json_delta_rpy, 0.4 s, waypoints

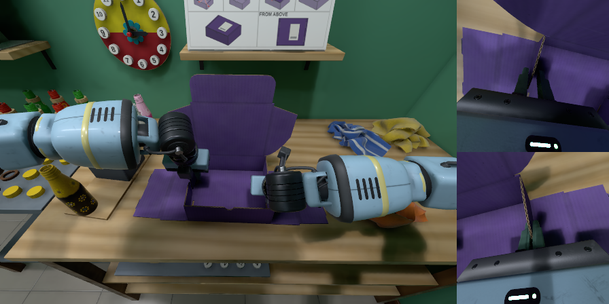R 550 -117 808, 65 -3 -76, -5 -100 0, 3. L 563 107 829, 27 0 -96, -4 -100 -1, 18. Base. Head 0 43. Camera 215 0 1252, 73 0 -68, 0 -100 0

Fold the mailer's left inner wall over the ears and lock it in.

{"right": {"position": {"x": 2.7, "y": -1.6, "z": -13.5}, "rotation": {"roll": -0.4, "pitch": -1.5, "yaw": 0.1}}, "left": {"position": {"x": -29.4, "y": 60.5, "z": 52.8}, "rotation": {"roll": 0.2, "pitch": 13.7, "yaw": 2.1}, "grip": 0.07}, "base": {"forward": -0.1, "left": 0.0, "turn_left": 0.0}, "head": {"pan": -0.2, "tilt": -0.1}}
